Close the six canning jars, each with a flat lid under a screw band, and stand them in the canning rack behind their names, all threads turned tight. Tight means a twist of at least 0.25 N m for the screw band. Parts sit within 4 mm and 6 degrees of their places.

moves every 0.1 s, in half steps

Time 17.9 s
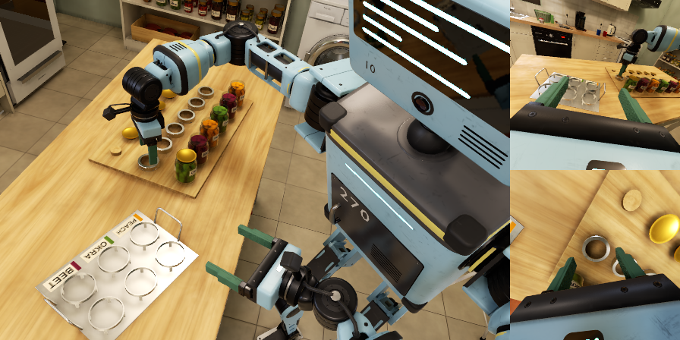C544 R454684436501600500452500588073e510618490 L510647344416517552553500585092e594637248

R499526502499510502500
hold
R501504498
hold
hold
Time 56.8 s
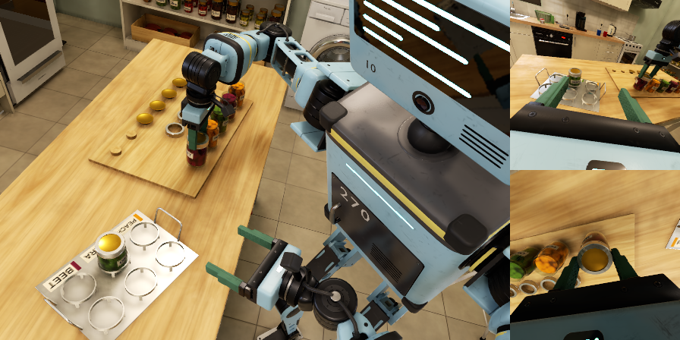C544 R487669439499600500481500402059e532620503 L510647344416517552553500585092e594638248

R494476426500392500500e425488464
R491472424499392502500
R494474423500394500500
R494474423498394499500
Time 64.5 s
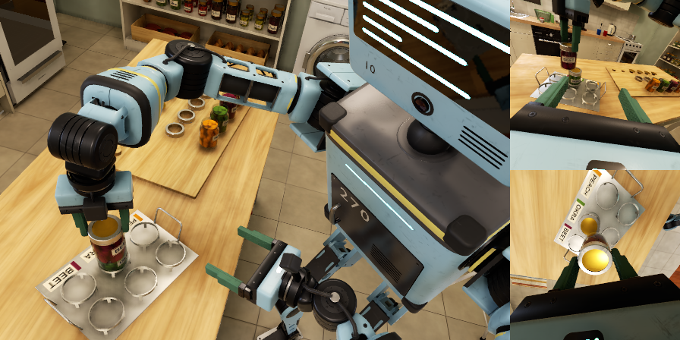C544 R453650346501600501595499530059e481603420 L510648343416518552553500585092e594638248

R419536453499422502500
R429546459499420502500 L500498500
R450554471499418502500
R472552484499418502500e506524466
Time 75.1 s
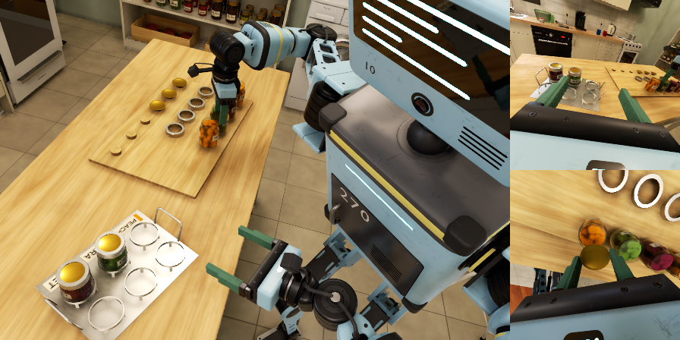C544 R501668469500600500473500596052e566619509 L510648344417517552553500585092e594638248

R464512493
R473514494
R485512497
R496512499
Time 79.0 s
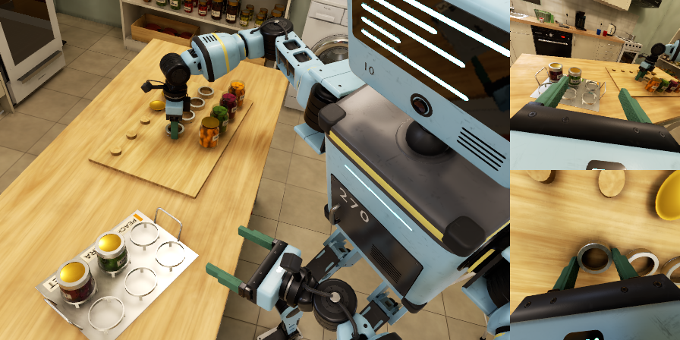C544 R466693476500600500490500599059e536618504 L510648344417517552553500585092e594639248

hold
R500498500
R500488500
R500474500500498500500
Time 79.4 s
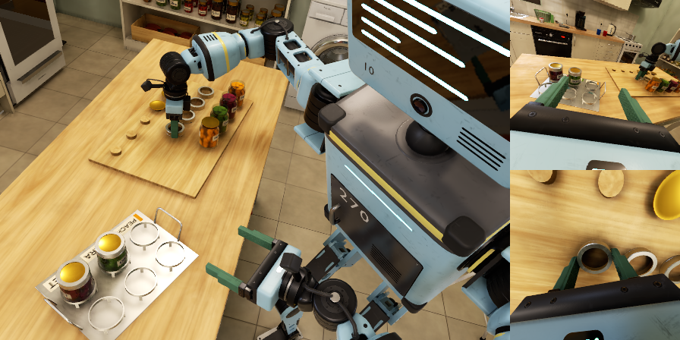C544 R466691476500600500490500599059e537618504 L510648344417517552553500585092e594639248

R503448499500494500500e516506506
R509426497500492500500
R523416494500492500500
R541418489501492498500
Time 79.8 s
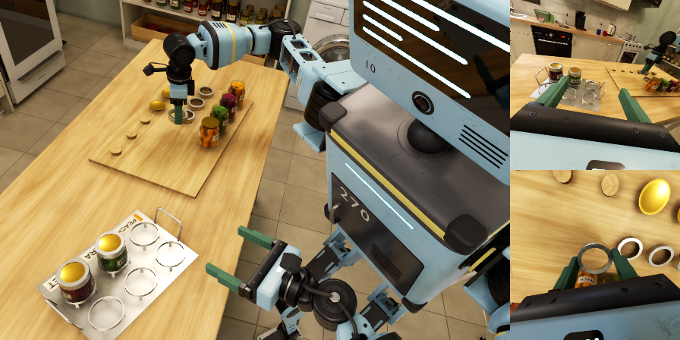C544 R469677476499600500485500599059e541618506 L510648344417517552553500585092e595638248

R562432484501492498500e545504511
R581454480500492500500
R584478479498492499500
R581494480499492497500
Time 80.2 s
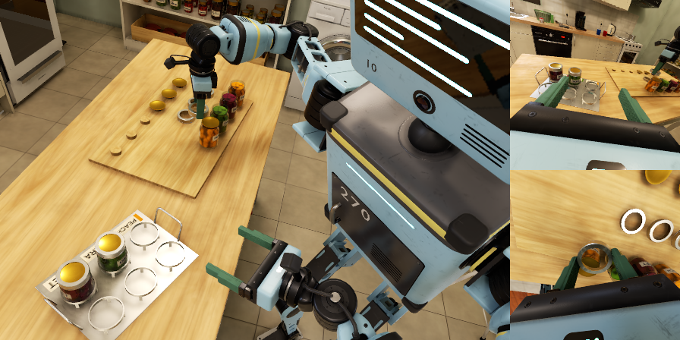C544 R486667471499600500478500598059e553619508 L510648344416517552553500585092e595638248

R567502482499492497500
R551506486498492499500e542508502
R533504491498494499500e524510500
R521502495500496500500
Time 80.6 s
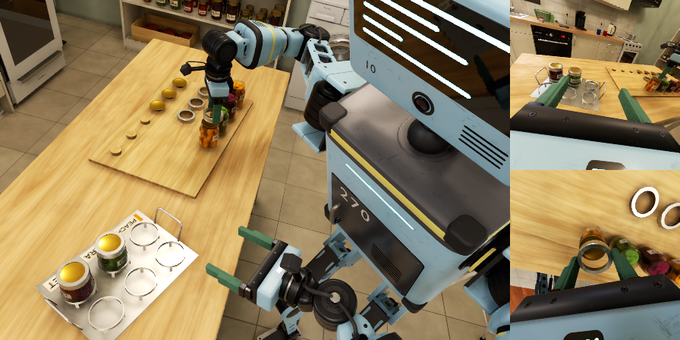C544 R496667469500600500474500596059e562620509 L510648344416517552553500585092e595638248

R508500498500498500500
R503502499
hold
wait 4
R492502497
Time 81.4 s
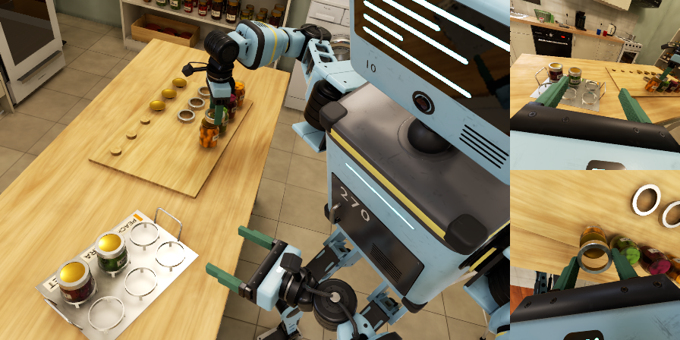C544 R497667469500600500473500596059e563620509 L510648344417517552553500585092e595638248

R486504496
R486508496
R489510498
R496510499
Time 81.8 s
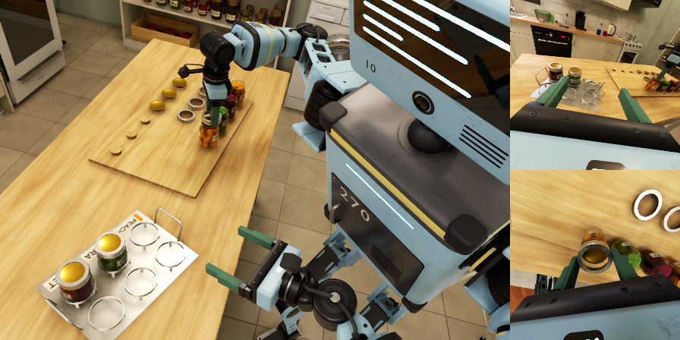C544 R494669468500600500473500596059e560620509 L510648344417517552553500585092e595638248

R498510499
R500514500
R500516500
hold
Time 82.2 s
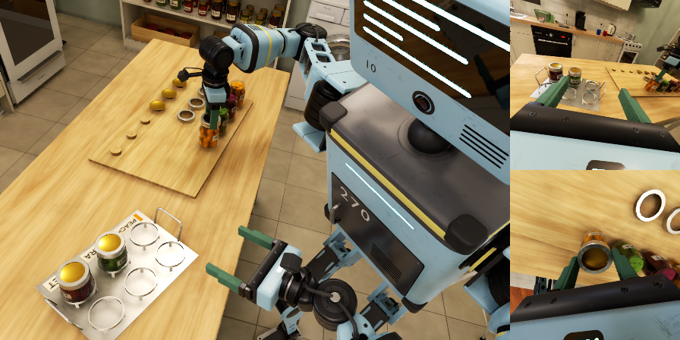C544 R494672468500600500473500596059e560619509 L510648344417517552553500585092e595638248

hold
hold
R500504500
R500510500500504500500
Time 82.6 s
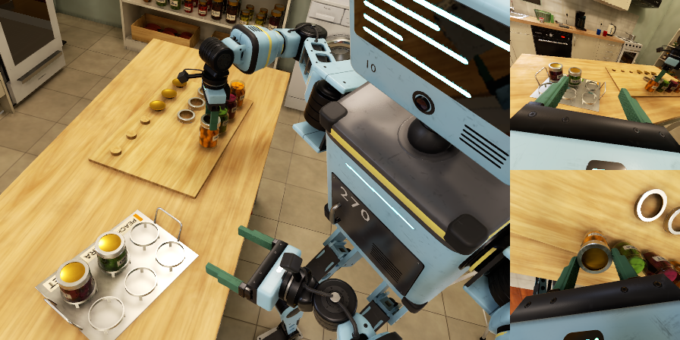C544 R494672468500600500473500596059e560619509 L510648344417517552553500585092e595638248

R500510500500530500500e498504499
R500506500500562500500e503506499
R500506500500588500500
R500506500501602498500e500506500
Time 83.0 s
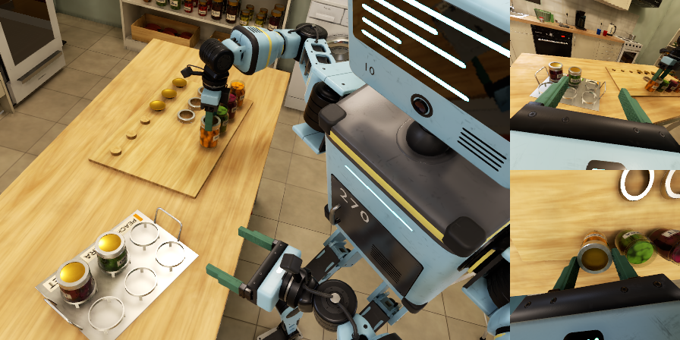C544 R494673468500600500513500599059e560620509 L510648343417518552553500585092e594639248

R498506499501608498500
R498506499501610498500e497504501
R500506500501610498500
R500506500501610498500e500506500
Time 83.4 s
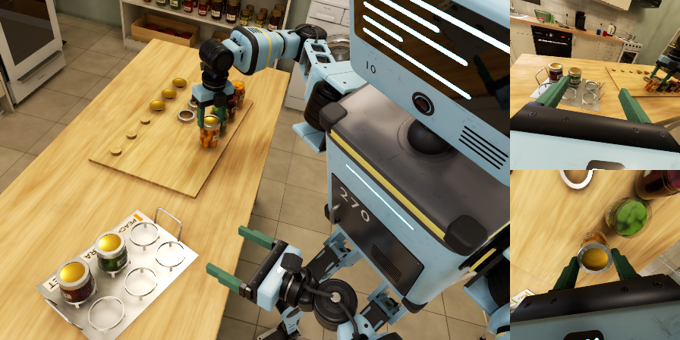C544 R494673468499600500586501552059e560620509 L510648343416517552553500585092e595638248

R500506500501610498500
R499506502501610498500e494502498
R499506502501610498500e494502498
R499506502501610498500e494504498
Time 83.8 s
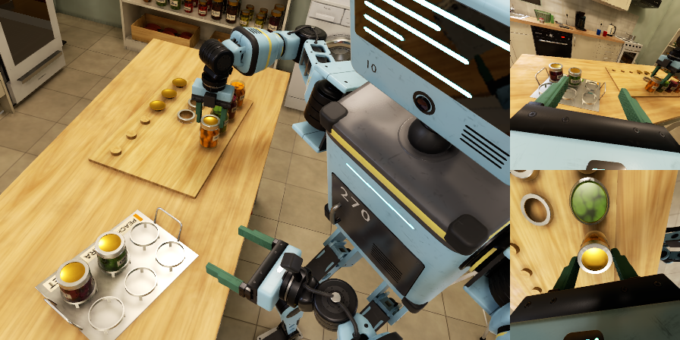C544 R494674468499600500599501484059e560621509 L510647343416517552553500585092e595638248

R499506502501610498500
R499506502501610498500e500504500
R499506502499610497500
R499506502499610497500e500510500
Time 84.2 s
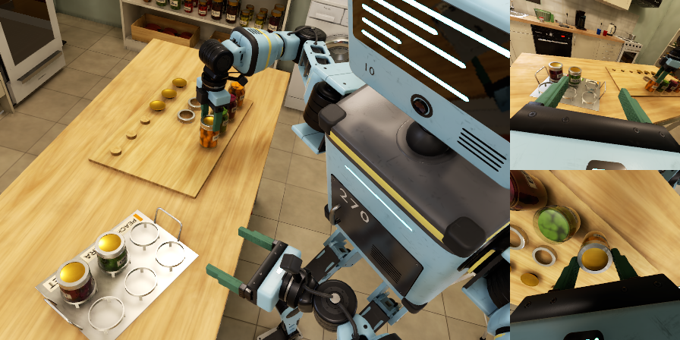C544 R493674468499600500548500412059e560622509 L510648343417517552553500585092e594639248

R500506500499610497500
R502506501501610498500e502502501
R502506501501610498500e500506500
R501506503499610497500
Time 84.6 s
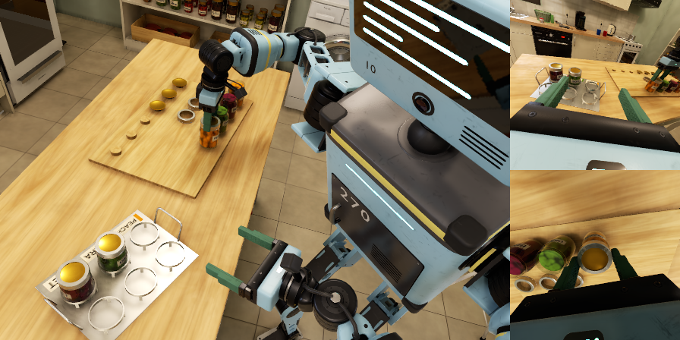C544 R493674468499600501480500402059e560623509 L510648343416517552553500585092e595638248

R501506503499610497500e500504500
R502506501500610500500
R502506501501610498500e504508501
R502506501501608498500
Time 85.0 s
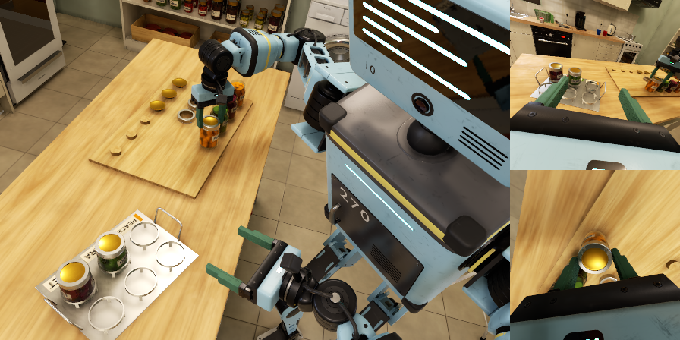C544 R494674468500600500410500456059e560623509 L510648343417518552553500585092e595638248

R502506501501596498500e500506500
R502506501500578500500
R502506501501548498500
hold
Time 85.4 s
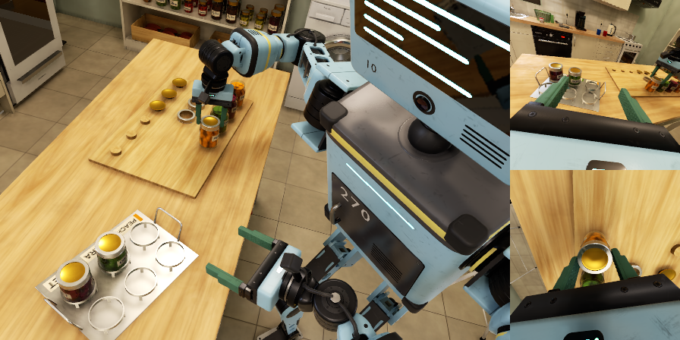C544 R494674468500600500400500501059e560623509 L510648343416517552553500585092e595638248

hold
hold
R502498501500478500500
R501490498500450500500e500502500
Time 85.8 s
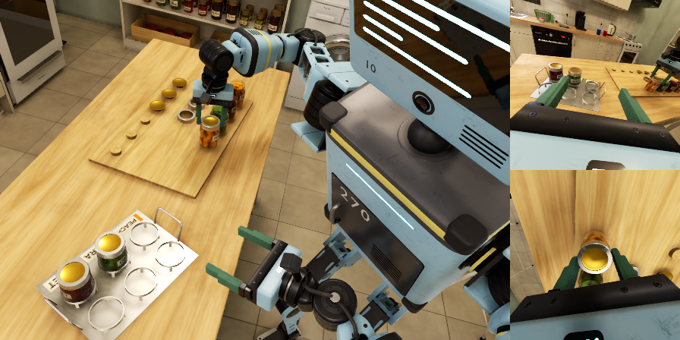C544 R494674468499600500400499495059e560623509 L510648344417517552553500585092e595638248

R499480490500420500500e491502499
R497474476498400499500e475498498
R494474455498390499500e461494498
R491474438499388502500e444490494
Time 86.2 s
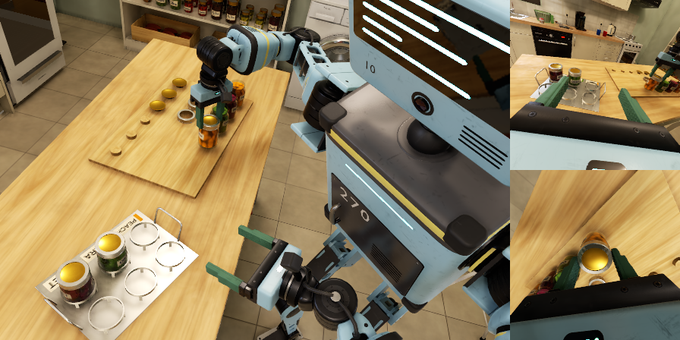C544 R493669461500600500434500425059e556623508 L510648344416517552553500585092e595638248

R491476424500386500500e429492491
R489474416500388500500e417490483
R488478410498388499500e411490479
R488476410497388501500e409492470
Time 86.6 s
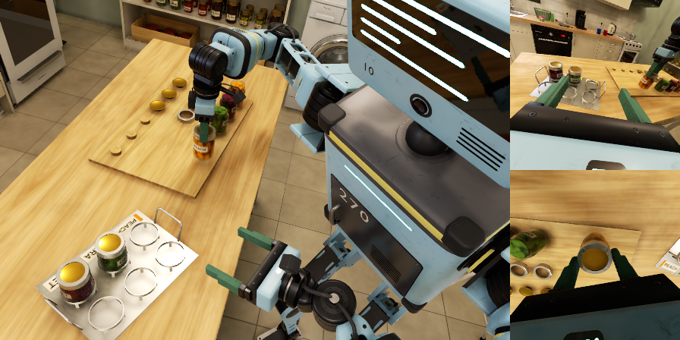C544 R491664442500600500512500401059e539621505 L510648344416517552553500585092e594639248

R486472409497388501500
R490478411500388500500
R488478410500388500500
R488478410497388501500
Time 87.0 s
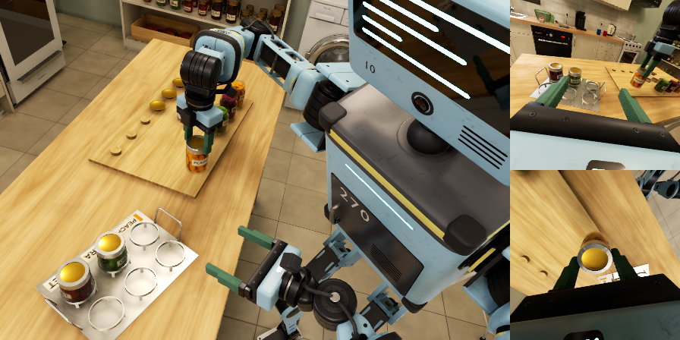C544 R488659423500600501582500443059e519617496 L510648344416517552553500585092e595638248

R488478410498388499500
R488478410499388502500
R488478410499388502500e425476425
R486478409498388499500e432474418
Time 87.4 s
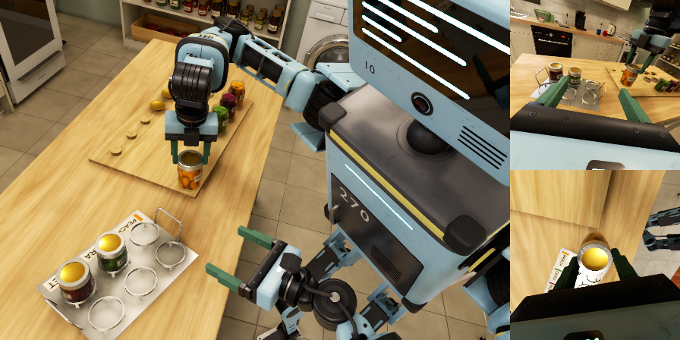C544 R486656406500600500599500513059e501613481 L510648344416517552553500585092e595638248

R486476409498388499500e439476418
R489480408497388501500e446484416 L497500501
R488480410497388501500e453486413 L488504507
R488482410500388500500e458484412 L473510518
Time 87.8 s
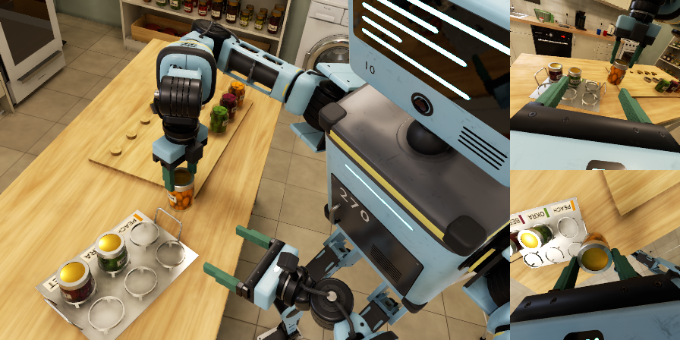C544 R484651383500600500548500588059e489609463 L508648345416517552553500585092e594639249

R487480412499388502500e465486412 L449516533
R486484416497388501500e473488414 L427526547
R489488427498386499500e480494429 L414530556
R490490443498390499500e486500442 L411528561
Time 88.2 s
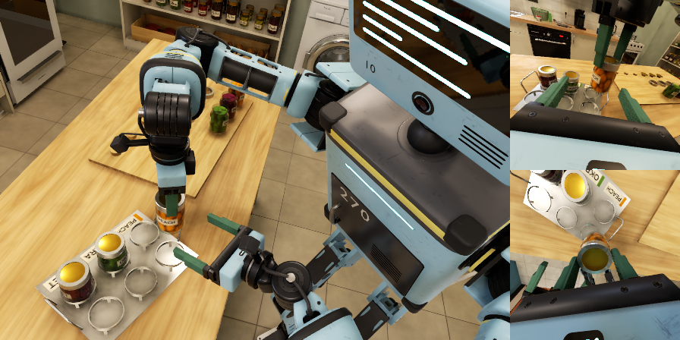C544 R481648366500600501466500594059e483606444 L492653355417517552553500585092e581642259

R496496463498410499500e492500461 L413528557
R498498477497436501500 L421526553
R499496490499466502500 L440518539
L463516526
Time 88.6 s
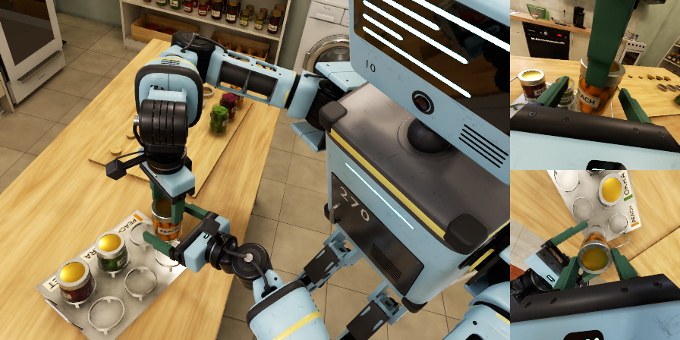C544 R481648362500600500432500574059e482607439 L477658365417517552553500585092e569646273

L483504510
L496502502
R500498500
L500500500
L500500500500500500479
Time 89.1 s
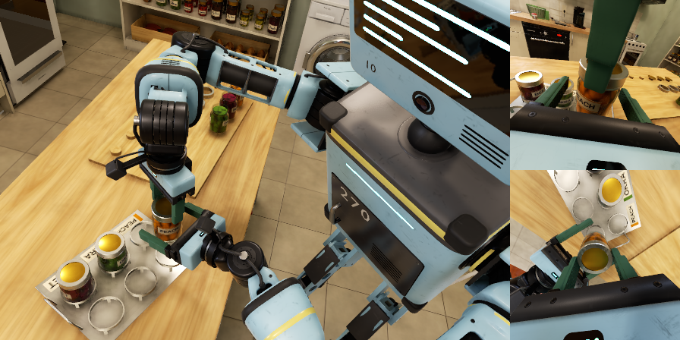C544 R481648362500600500433500574059e482607439 L476659366417517552553500585092e568646275

hold
L501502498500500500463
hold
hold
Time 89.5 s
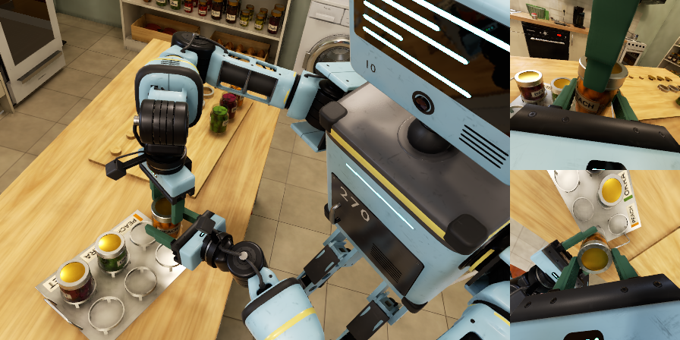C544 R481648362500600500433500574059e482607439 L476659366417517552553500585060e568647275

hold
R500498500500504500500
R500498500500532500500
R500498500500564500500
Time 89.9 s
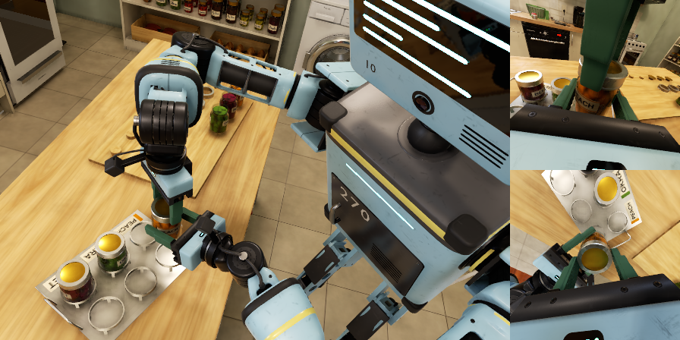C544 R481648362500600500445500584059e482607439 L476659365417517552553500585060e568646275

R502498501502590501500
R502498501502604501500e501490498
R500498500502612501500
R500498500502612501500e502488501
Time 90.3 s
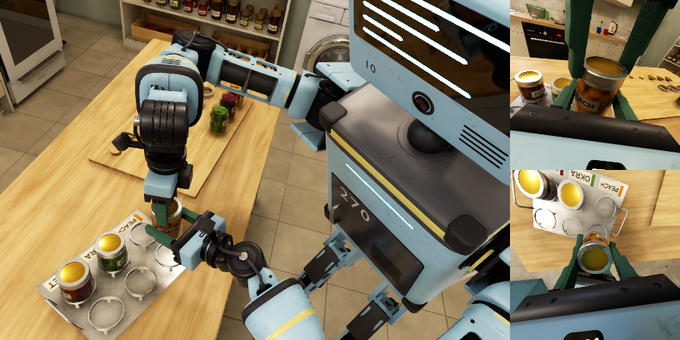C544 R481648361500600500520501598059e482606439 L476659365417517552553500585060e568647275

R500498500503612499500
R500498500503614499500
R500498500503614499500e502488501
R502498501503612499500
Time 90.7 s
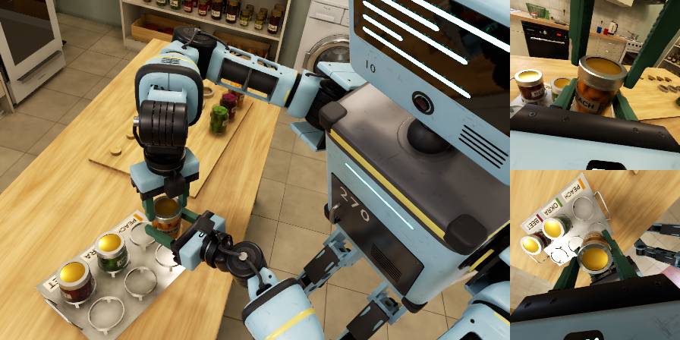C544 R481648361500600500586501551059e482604439 L476659365417518552553499585060e568647275

R502498501503612499500
R502498501501614498500e502490501
R499498502501614498500 L500500500
R499498502501612498500
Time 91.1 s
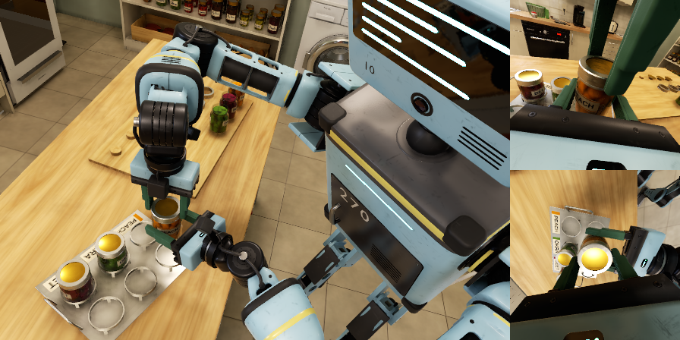C544 R481648361500600500595500470059e482602439 L476659366417518552553499585060e568646275

R500496500501612498500e503486499
R500498500501612498500
R502498501500600500500
R502500501500584500500
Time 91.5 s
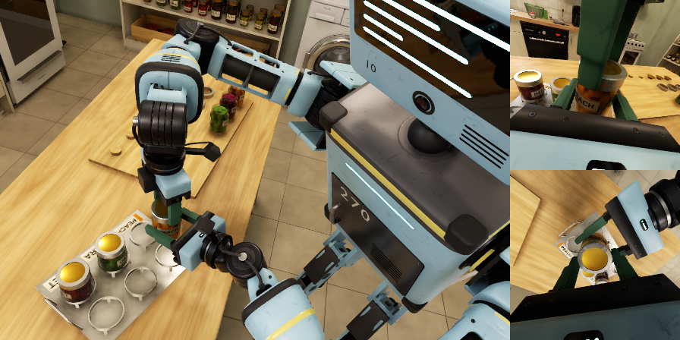C544 R480648362500600500549500413058e483600439 L476659366417517554554500584060e568646275

R500498500500550500500
R500498500501522498500
L498498499
hold
R500498500500504500500
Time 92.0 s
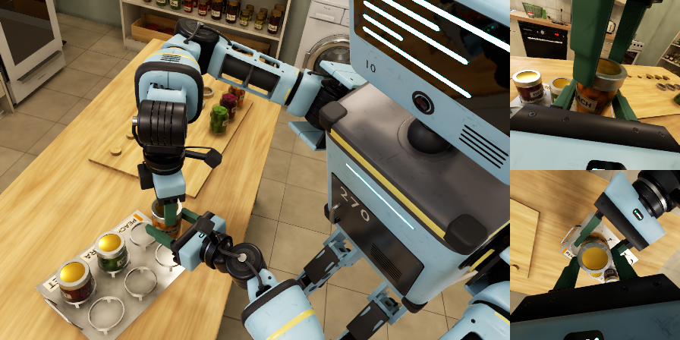C544 R480648362500600500537500407058e483600439 L476659366418517554555500584059e568646275

hold
L498498499
hold
L498498499
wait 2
L498498499500494500515
hold
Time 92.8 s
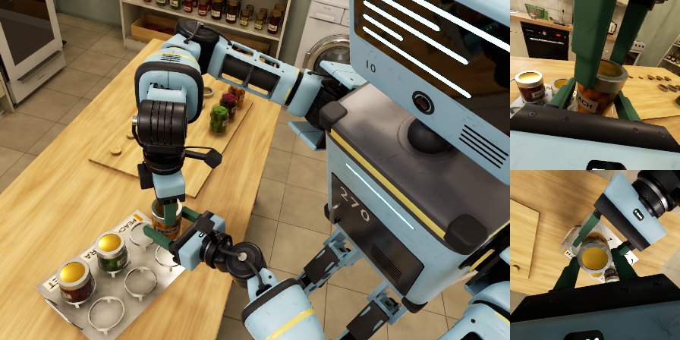C544 R480648362500600500536500407058e483600439 L476659365417517553554500584067e568646275

hold
hold
R500498500500488500500 L507498497500500500518
R500498500500466500500e500496500 L519494489e508492481
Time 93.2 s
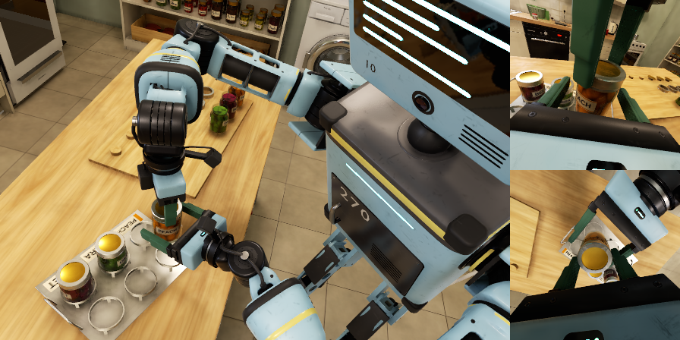C544 R480648362500600500541500409058e483600439 L477658365416517552553500585092e568646275

R500498500500440500500 L539488473e521488461
R501496498500414500500 L564480459e541488443
R499498502500410500500 L579472447e556484431
R494498506500428500500 L588470444e565480428
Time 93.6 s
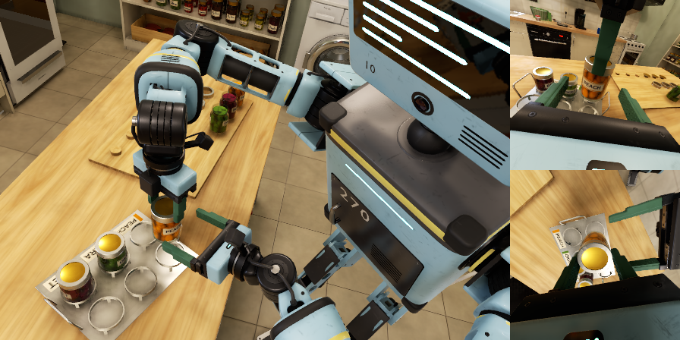C544 R480648362500600500585500447058e483601439 L491654356416517552553500585092e576644264

R484506516498434499500 L588470444e570480431
R472518527498420499500 L586472444e574478436
R462532535500406500500 L572476454e565480450
R458540537500402500500 L549484470e547484466
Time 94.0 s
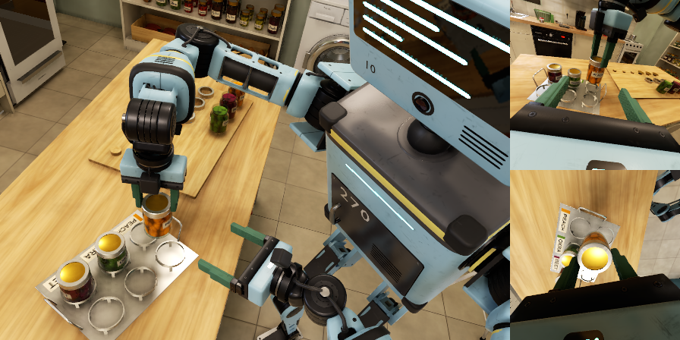C544 R474653368500600500600500506058e483605444 L508648345416517552553500585092e591639250

R459544535500402500500 L526492483
R463540533498400499500 L509496494
R472534524498400499500e504518519
R482530517500400500500e503512514
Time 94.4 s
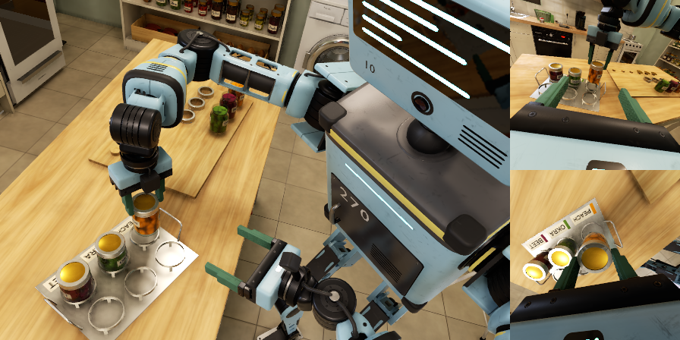C544 R466662374500600500570500571058e484610450 L510647344416518552553500585092e594638248

R491522511500412500500e502508508
R495514504500432500500e501506506
R498506499499456502500e501504503
R501502498500480500500
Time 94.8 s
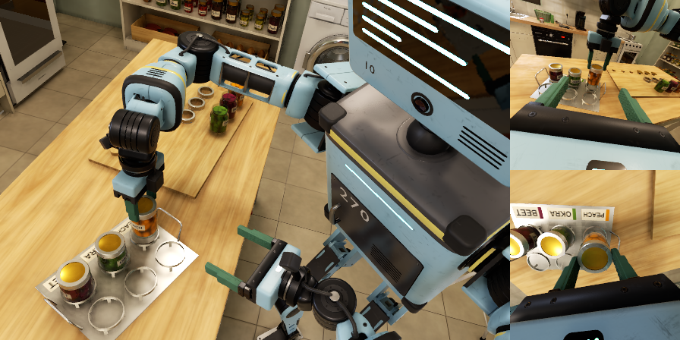C544 R465665375500600500533500595058e484612450 L510647344416517552553500585092e594638248

hold
R502498501
hold
hold
hold
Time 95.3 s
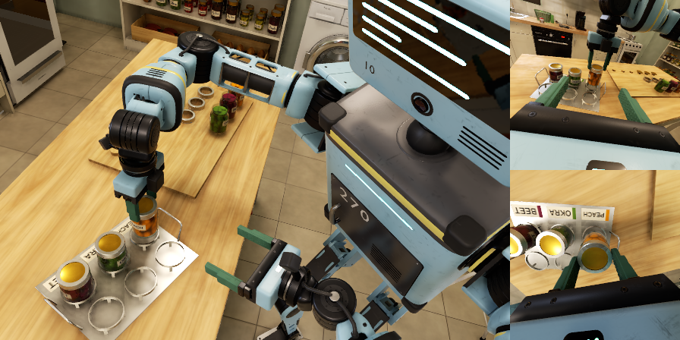C544 R465665375500600500532500595058e484612450 L510647344416517552553500585092e594638248

hold
hold
hold
L503502499
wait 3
R496506499
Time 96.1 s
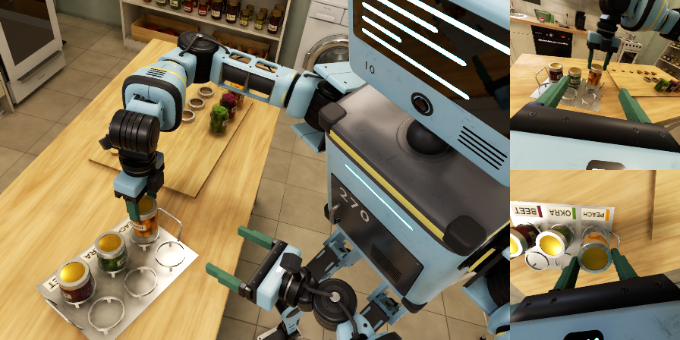C544 R465665375500600500532500595058e484612450 L510648344416517552553500585092e594638248

R493516500
R496520499
R500518500
R500520500
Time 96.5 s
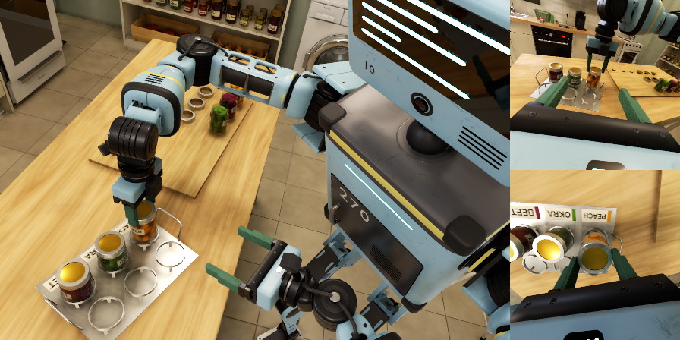C544 R465670375500600500532500595058e484614450 L510648344416517552553500585092e594638248

R500524500
R500526500
R500522500
R502518501
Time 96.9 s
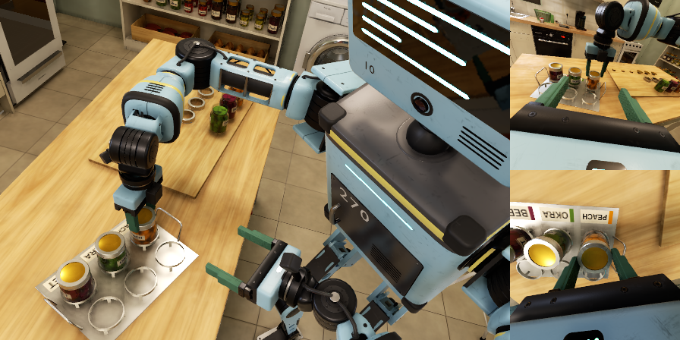C544 R464676375500600500532500595058e483616450 L510648344416517552553500585092e594638248

R500512500
R500504500
hold
hold
R500504500500500500510
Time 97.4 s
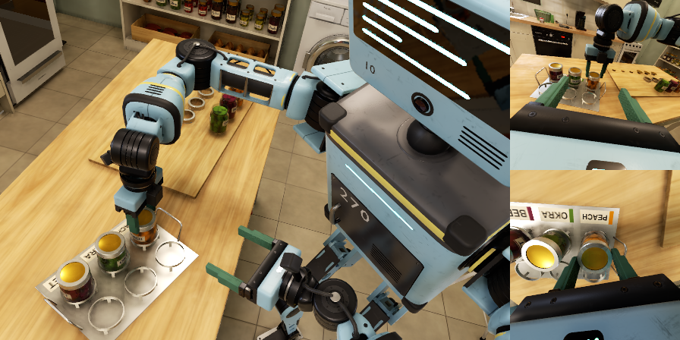C544 R464676375500600500532500595058e484617450 L510648344416517552553500585092e594638248

hold
hold
hold
R500492500
